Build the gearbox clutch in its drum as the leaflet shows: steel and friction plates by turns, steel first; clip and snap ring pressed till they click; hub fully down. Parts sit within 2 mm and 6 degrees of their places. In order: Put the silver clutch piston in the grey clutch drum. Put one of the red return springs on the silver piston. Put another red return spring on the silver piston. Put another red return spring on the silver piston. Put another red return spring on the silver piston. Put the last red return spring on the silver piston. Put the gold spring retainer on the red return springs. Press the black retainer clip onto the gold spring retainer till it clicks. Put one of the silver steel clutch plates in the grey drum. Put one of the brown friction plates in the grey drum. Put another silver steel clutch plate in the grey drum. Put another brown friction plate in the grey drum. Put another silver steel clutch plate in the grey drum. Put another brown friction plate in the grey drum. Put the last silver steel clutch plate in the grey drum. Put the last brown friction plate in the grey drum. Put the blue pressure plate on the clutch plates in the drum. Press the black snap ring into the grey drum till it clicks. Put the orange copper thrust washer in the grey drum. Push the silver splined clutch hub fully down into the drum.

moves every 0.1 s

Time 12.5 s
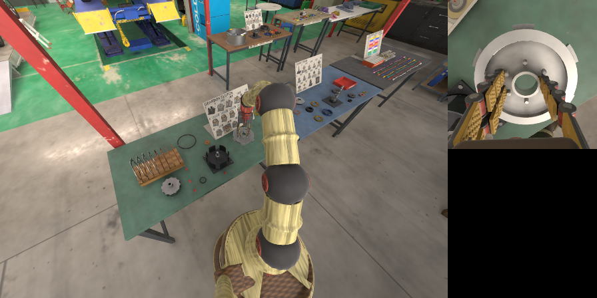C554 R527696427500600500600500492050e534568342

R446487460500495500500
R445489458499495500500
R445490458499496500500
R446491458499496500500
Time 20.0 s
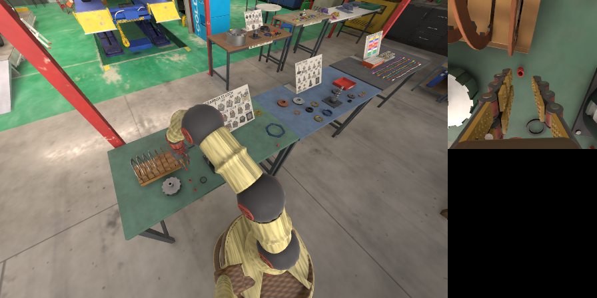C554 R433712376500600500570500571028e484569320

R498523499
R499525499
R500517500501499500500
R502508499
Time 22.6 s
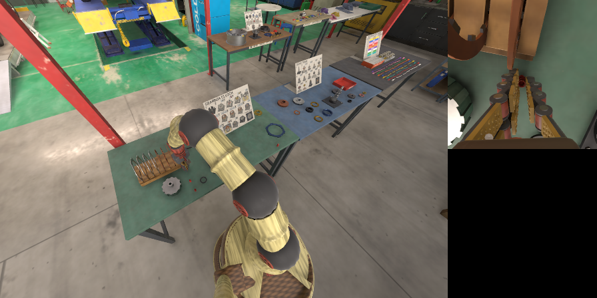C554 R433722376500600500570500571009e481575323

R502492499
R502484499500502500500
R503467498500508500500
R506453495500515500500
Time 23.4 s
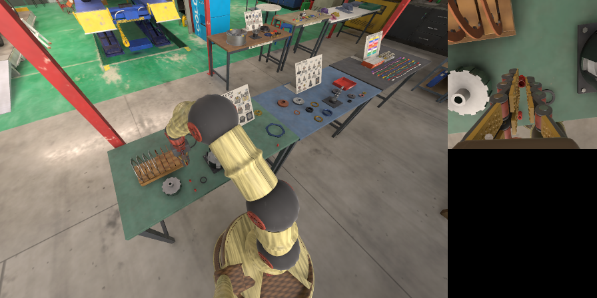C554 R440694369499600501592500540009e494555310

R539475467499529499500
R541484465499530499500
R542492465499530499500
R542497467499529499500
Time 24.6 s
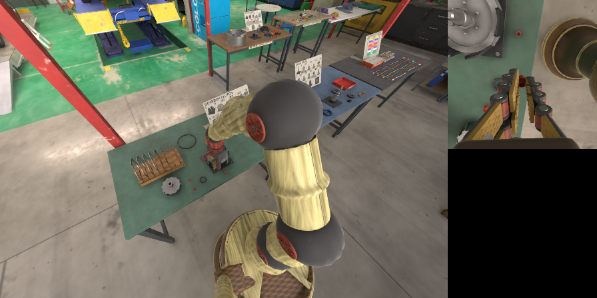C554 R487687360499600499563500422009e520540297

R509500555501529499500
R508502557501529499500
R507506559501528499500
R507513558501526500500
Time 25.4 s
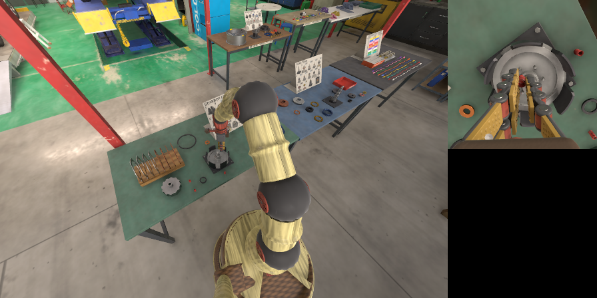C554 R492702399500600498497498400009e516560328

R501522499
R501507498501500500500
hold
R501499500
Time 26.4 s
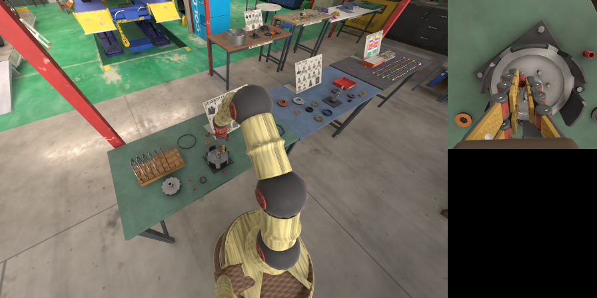C554 R492708400500600500497500400009e515563331

hold
R501503499
R501508499
R501512499
R501512500
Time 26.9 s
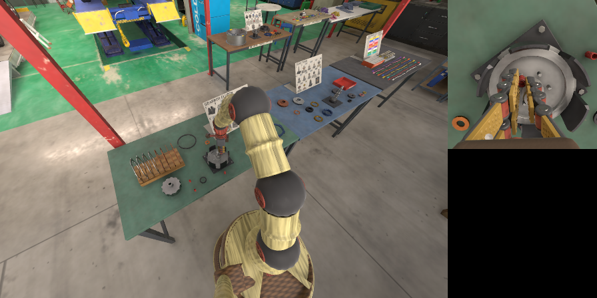C554 R492712400500600500497500400009e514565332

R501510500
R501508499
R501504499
hold
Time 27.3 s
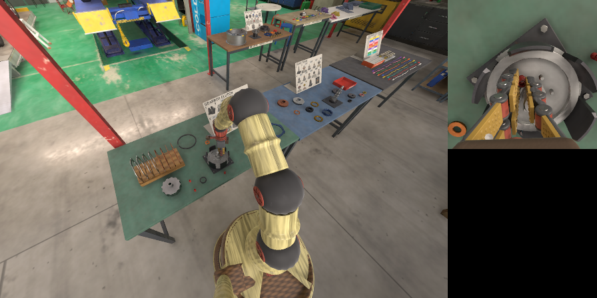C554 R492716400500600500497500400009e514567334

hold
R501500500500500500514
R501500500500500500506
hold
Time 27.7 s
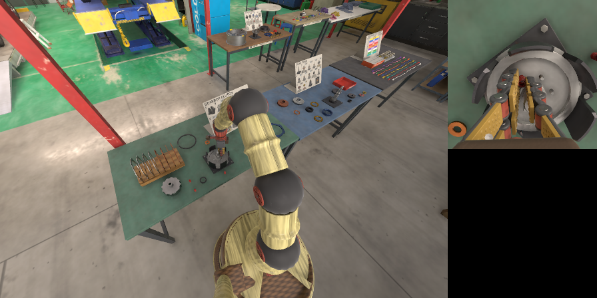C554 R492716400500600500497500400010e514568335

hold
hold
hold
hold
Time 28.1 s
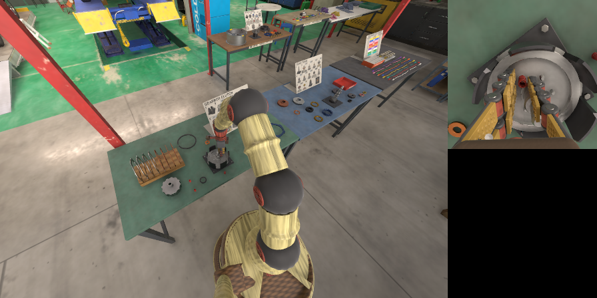C554 R492716400500600500497500400016e514568334

hold
R502494499
R502487499
R501477500
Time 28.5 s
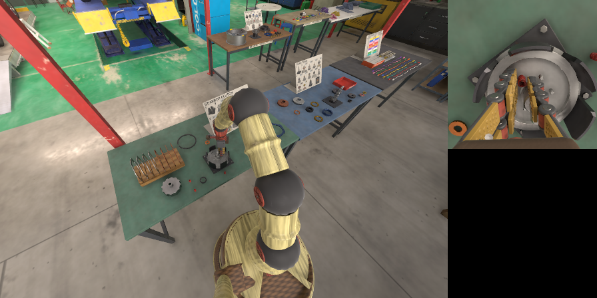C554 R492714400500600500497500400015e514566333

R501468499
R500456498500497500500
R500444496500493500500
R496439489499489500500
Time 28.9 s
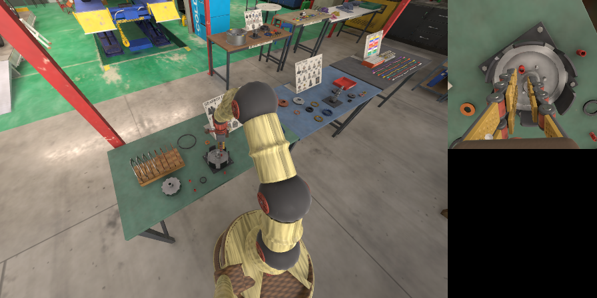C554 R492697399500600501502501400015e517557324

R490443478499486500500
R481460464499484500500
R472481453499483500500
R465495448499482500500
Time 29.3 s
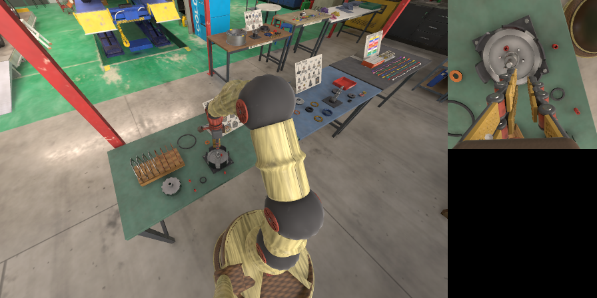C554 R484680386500600501524501403015e516546310

R460500449499481500500
R456500453499481500500
R452499457499481501500
R448499462499481501500
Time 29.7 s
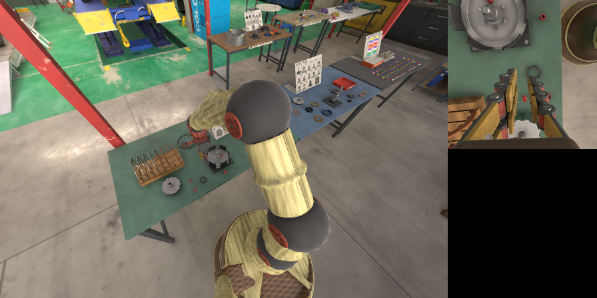C554 R465680367501600501549501413015e511543300

R445500467499481501500
R450514474499481501500
R463536482499482501500
R478553489499484501500
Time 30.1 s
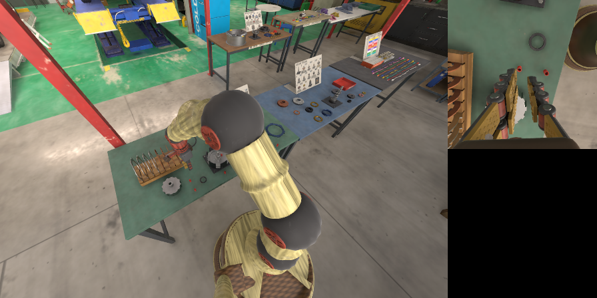C554 R445687356501600501571500429015e499547301

R489558494499486501500
R496552497500489501500
R500541497500492502500
R501525498500495502500
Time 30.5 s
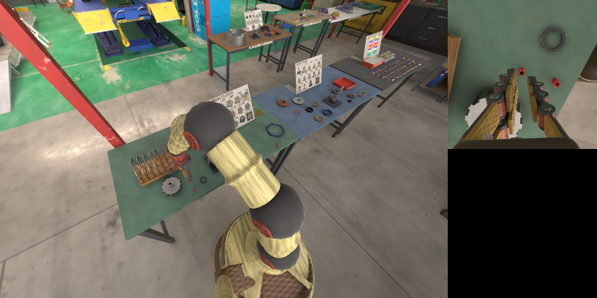C554 R442709354501600500581499442015e490558307

R502510498
hold
hold
hold
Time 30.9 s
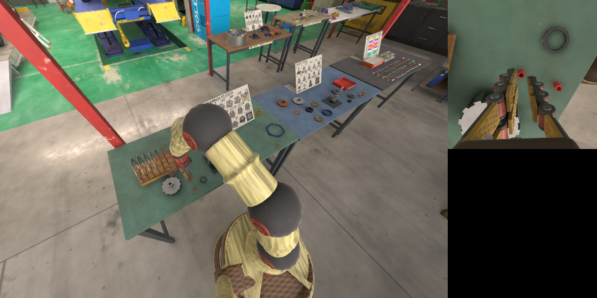C554 R442712354500600500583500444015e489560309

R500512499500500500513
R499523499
R500525499
R501517499501501500500
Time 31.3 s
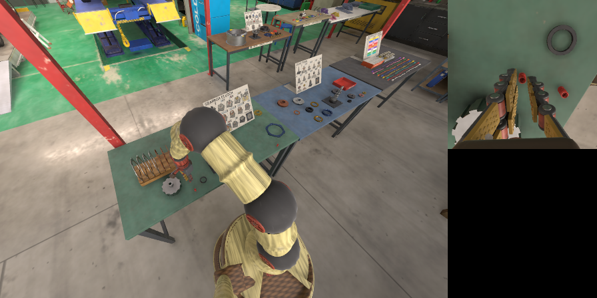C554 R441719354500600499583500444016e486565312

R502508498
hold
hold
hold
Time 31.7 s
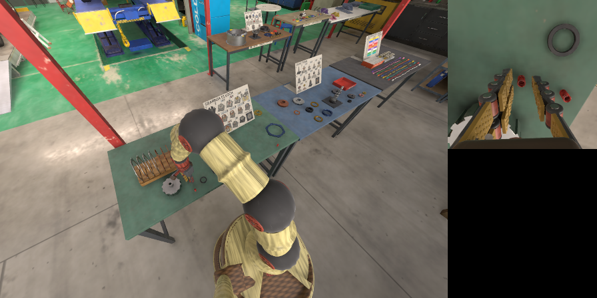C554 R442722354500600500582500443028e485566312

R501499500
hold
hold
hold
hold
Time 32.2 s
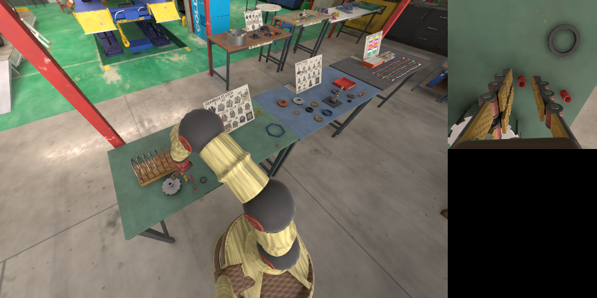C554 R442722354500600500582500443028e485566312

hold
R501497499
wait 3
R501498499500500500472
hold
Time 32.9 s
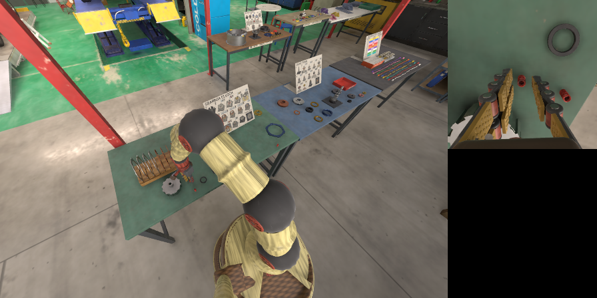C554 R442722354500600500582500443028e485566312

hold
hold
hold
hold
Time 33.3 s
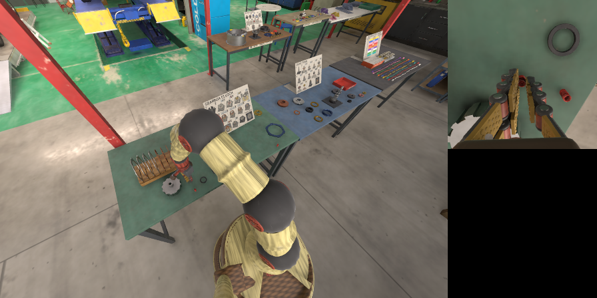C554 R442722354500600500582500443010e485566312

hold
hold
hold
hold
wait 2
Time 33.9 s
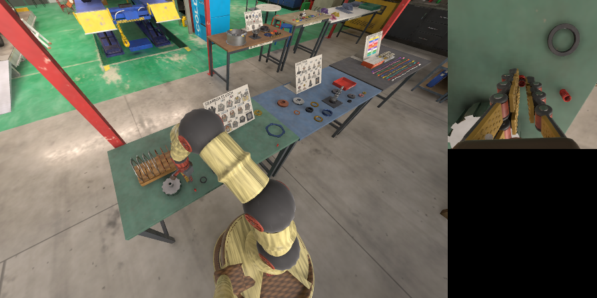C554 R442722354500600500582500443009e485566312

R502493499
R502485501
R502469507500499500500
R503458517
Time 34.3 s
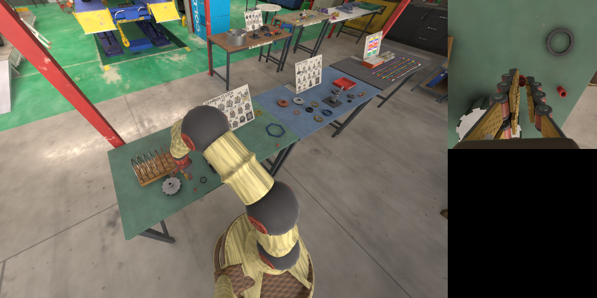C554 R442713356500600501583501444009e488562310

R504460533
R505470547499499500500
R507481556
R511487559500499500500
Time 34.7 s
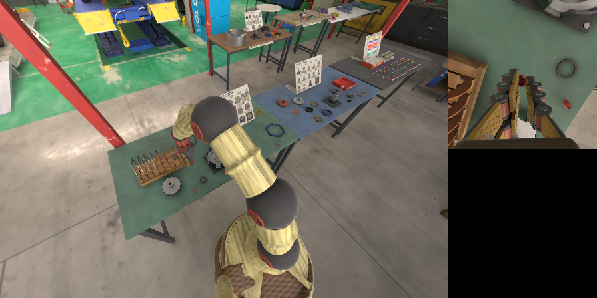C554 R444702376500600499583500444009e492560316

R521489555501499500500
R531488549501498500500
R542487540
R551488531501499499500
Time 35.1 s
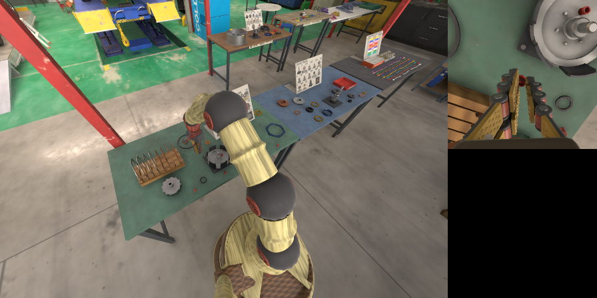C554 R458698395499600499584500446009e499563324

R556490522501499499500
R558493515501499500500
R556501511501499500500
R550511509500499499500
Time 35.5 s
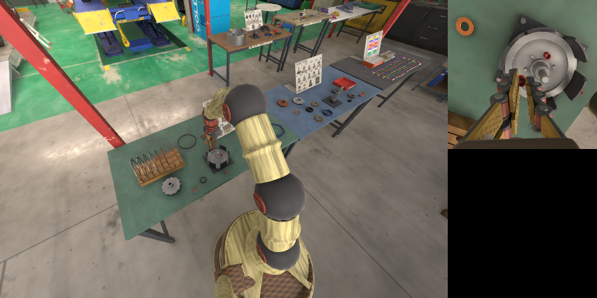C554 R481697402499600500585501448009e510560327

R530525505
R510532501
R501523499
R499507499
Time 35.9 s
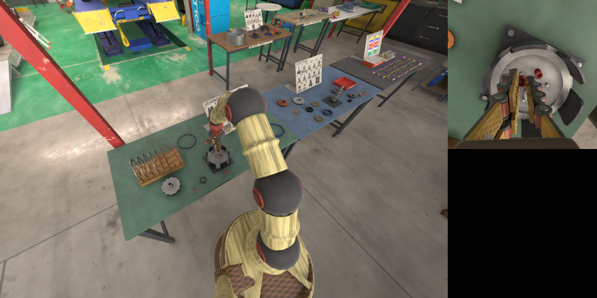C554 R486708403500600499585499448009e512566332

R501498498
hold
R502498499
hold
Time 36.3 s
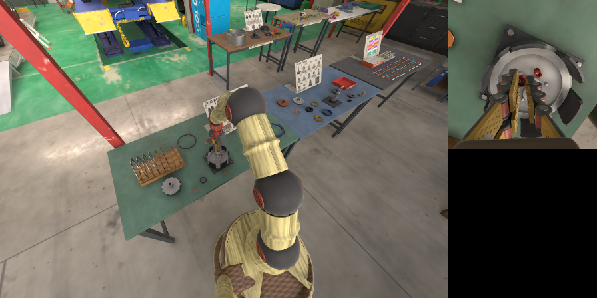C554 R486708403500600500585500448009e512565332

R500499500
R500499500
hold
hold
R501503499
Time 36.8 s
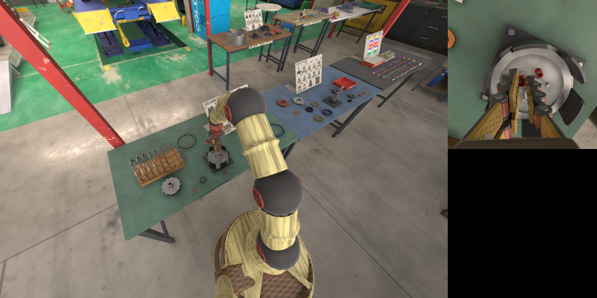C554 R486708403500600500585500448009e512566332

R500509500
R500513500
R501512500
R502510498
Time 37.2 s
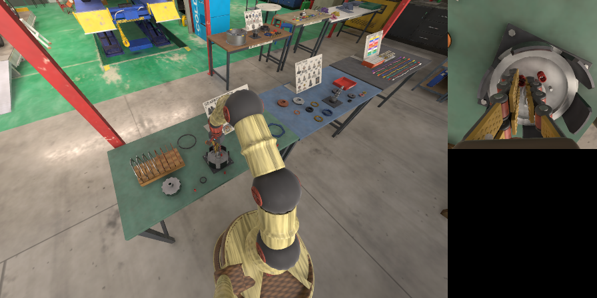C554 R485713404500600500585500448009e511569334

R502509498
hold
R502509497
R502509497
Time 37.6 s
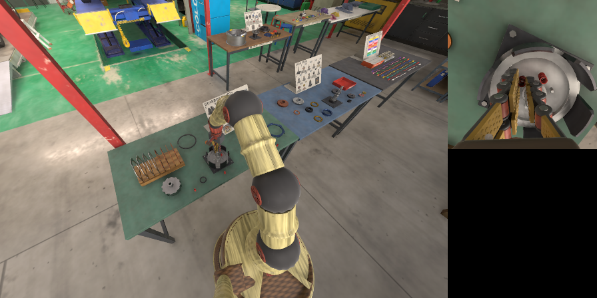C554 R485713405500600500585500448009e510569336

hold
R502507496
R502501496
R502495496
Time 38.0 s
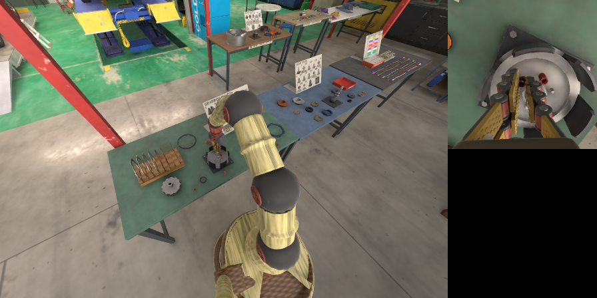C554 R485713405500600500585500448009e511569335

R502494497
hold
hold
R501497499
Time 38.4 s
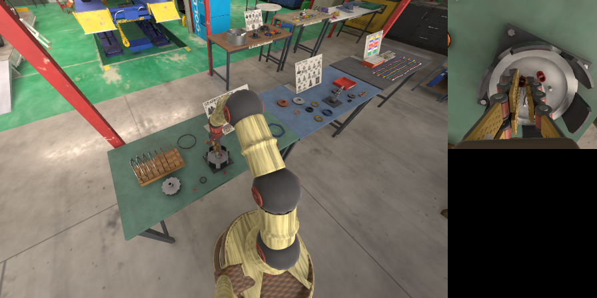C554 R485712404500600500585500448009e511568334

hold
hold
hold
hold
Re497499506
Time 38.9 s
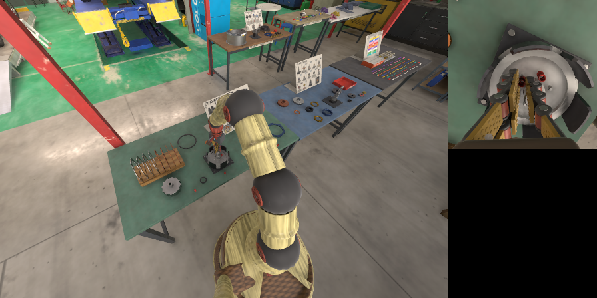C554 R485712404500600500585500448009e511568334

hold
R501498499
hold
R502499499
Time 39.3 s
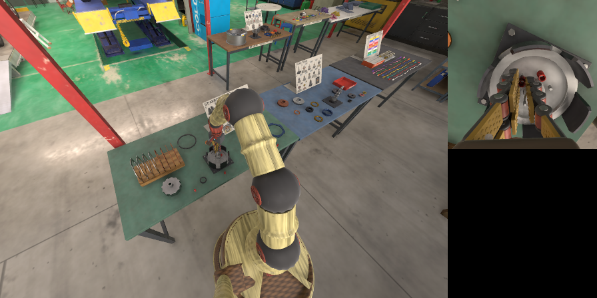C554 R485712403500600500585500448009e511567334

R502502499
R502504499
R501504499
R501505499
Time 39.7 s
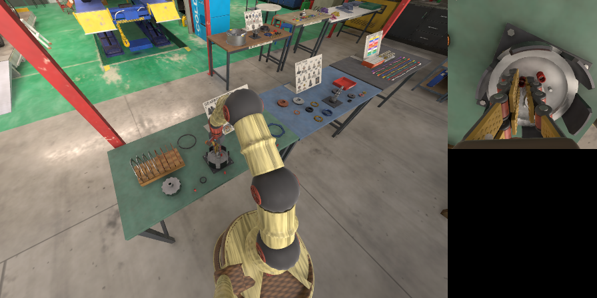C554 R485713404500600500585500448009e511568335

R501508499
R501509499
hold
hold
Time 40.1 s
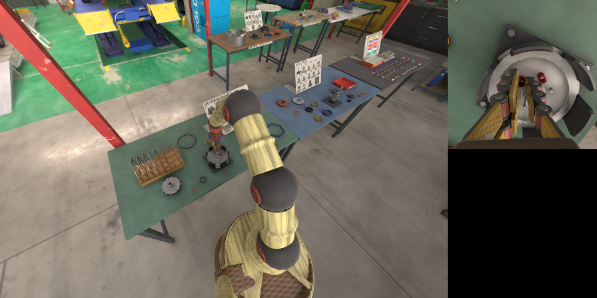C554 R485715405500600500585500448009e510569337

R502500498
R502486499
R503486499
hold
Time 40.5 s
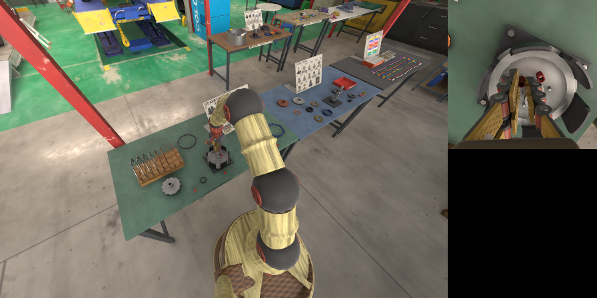C554 R486712404500600500585500448009e511567334

hold
hold
hold
hold
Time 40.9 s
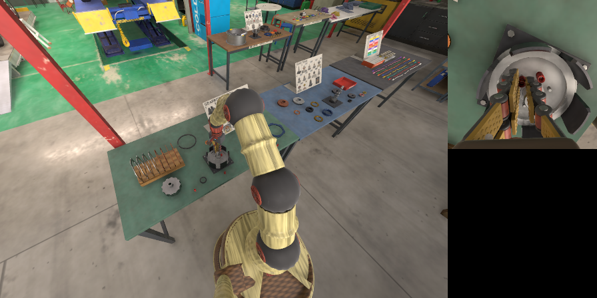C554 R486712404500600500585500448009e511568334

R501500499
R501501499
R501503499
R501502499
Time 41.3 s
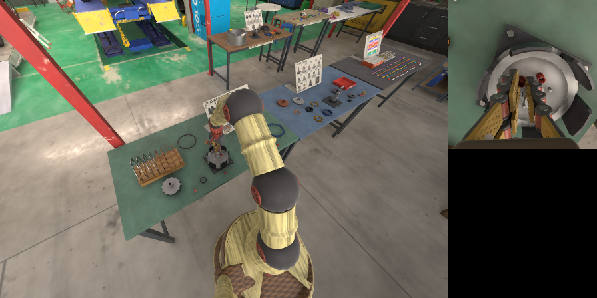C554 R486713404500600500585500448009e511568335

R501501499
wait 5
R502499499
hold
hold
R502502499
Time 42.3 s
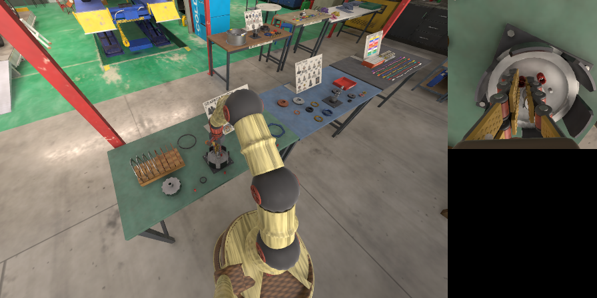C554 R486714404500600500585500448009e511569335

R502505499
R502504499
hold
hold
R501499499500500500515
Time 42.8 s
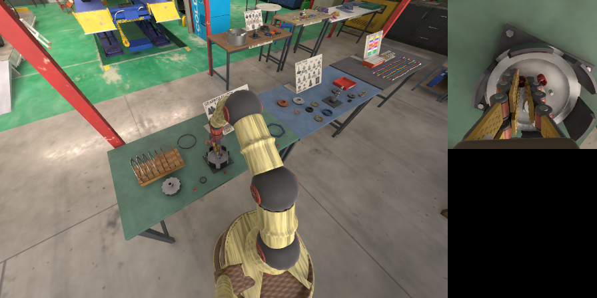C554 R486715404500600500585500448009e511570336

R501499499500500500506
hold
hold
hold
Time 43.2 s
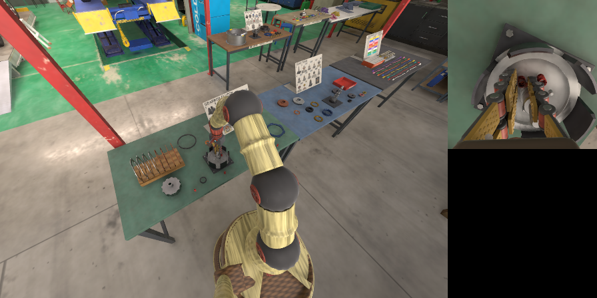C554 R486716404500600500585500448015e511570336

hold
R501494499
R501486499
R501477500
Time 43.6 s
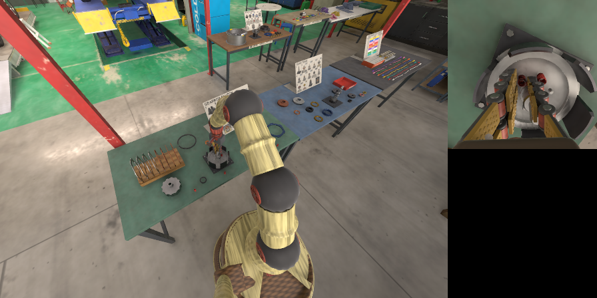C554 R486714403500600500585500448015e511568335

R502468499
R501457499500498500500
R500445498500494500500
R498438497500491500500
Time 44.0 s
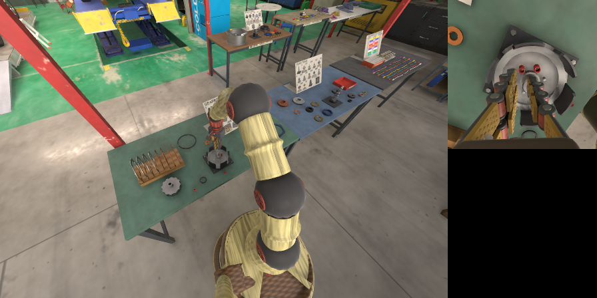C554 R486697403500600500587500451015e514559327

R496436494500489500500
R488444487499488500500
R476455477499487500500
R467472466499486500500
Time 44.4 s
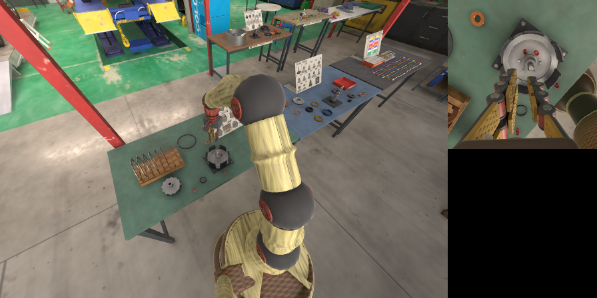C554 R480674398500600501594501467015e514548315

R462487457499486500500
R463496451499485500500
R466499447499485500500
R471499444500484500500
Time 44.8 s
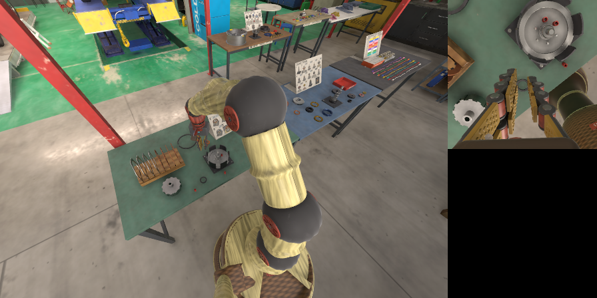C554 R465670379500600501599500488015e511543304

R475499442499484501500
R479498440499485501500
R484499439499485501500
R488510444499485500500e496494481
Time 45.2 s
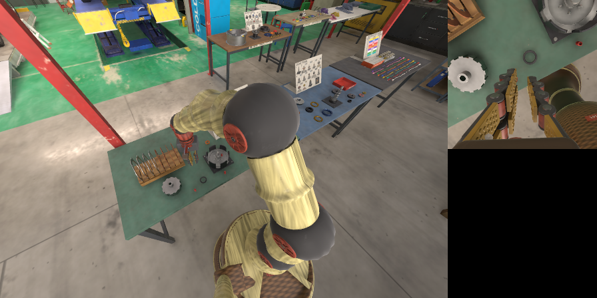C554 R455670354500600501599500510015e511539291

R492528455499485500500e489502495
R496546469499486501500e480512509
R499558481498487501500e474520519
R500560489499488501500e470525525
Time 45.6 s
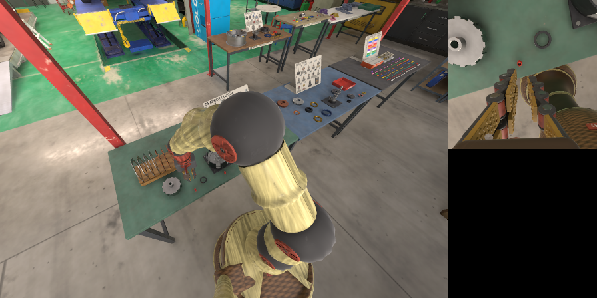C554 R452688341500600501595500530015e504542292

R501558493500489501500e470528526
R502549495500492501500e473525523
R502537497500494501500
R502523498
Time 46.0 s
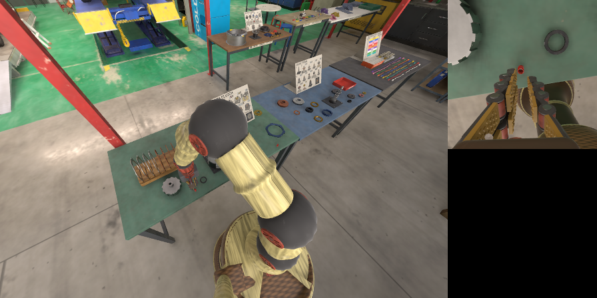C554 R452709339500600500591500542015e494552300

hold
R501500500
hold
R501499499500499500500
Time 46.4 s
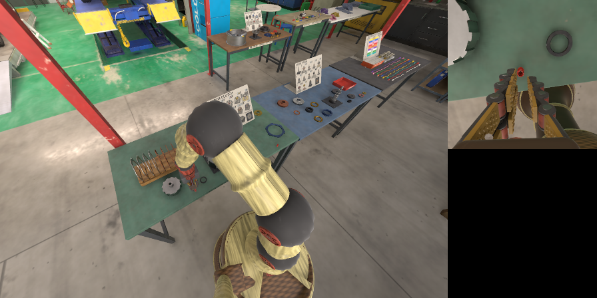C554 R452712339499600500590500543015e493553302

hold
hold
hold
R500511500500501500513
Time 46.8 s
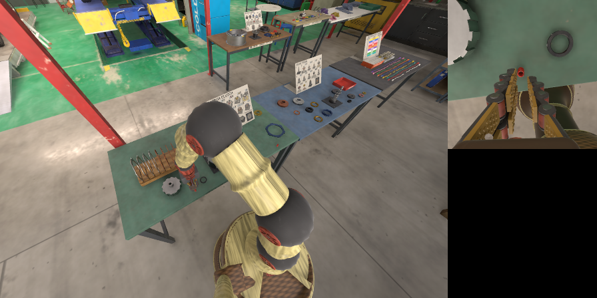C554 R452712339500600500590500543015e493553302

R499522500
R500525500
R500518500
R501508499
